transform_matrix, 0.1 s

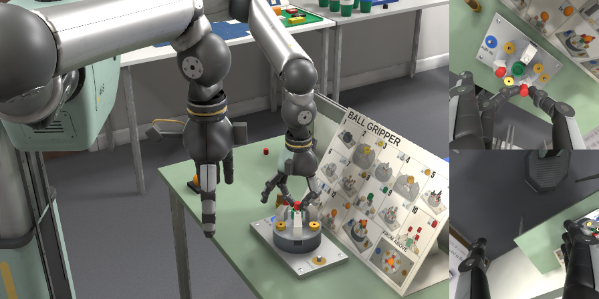R 361 -303 396, 0 0 -100, 0 100 0, 126, tips 0 -75 145, 23 74 147, 0 74 147, -23 74 147. L 523 77 144, 0 0 -100, 86 -52 0, 10, tips 0 15 145, 23 -89 140, 0 -13 146, -23 -78 145. Base. Camera 440 -1092 897, -6 88 -46, 100 5 -4
right matrix: -1.000 0.000 -0.002 0.361 0.000 1.000 0.001 -0.303 0.002 0.001 -1.000 0.396; gripper: 0.126; thumb: 0.000 -0.075 0.145; index: 0.023 0.074 0.147; middle: 0.000 0.074 0.147; ring: -0.023 0.074 0.147
left matrix: 0.515 0.857 0.003 0.523 0.857 -0.515 0.001 0.077 0.002 0.002 -1.000 0.144; gripper: 0.010; thumb: 0.000 0.015 0.145; index: 0.023 -0.089 0.140; middle: 0.000 -0.013 0.146; ring: -0.023 -0.078 0.145
base: 0.000 0.000 0.000

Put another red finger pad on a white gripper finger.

right matrix: -1.000 0.000 -0.002 0.361 0.000 1.000 0.000 -0.303 0.002 0.000 -1.000 0.396
left matrix: 0.515 0.857 0.002 0.522 0.857 -0.515 0.010 0.077 0.010 -0.003 -1.000 0.142; gripper: 0.000; thumb: 0.000 0.006 0.141; middle: 0.000 -0.001 0.141; ring: -0.023 -0.077 0.145
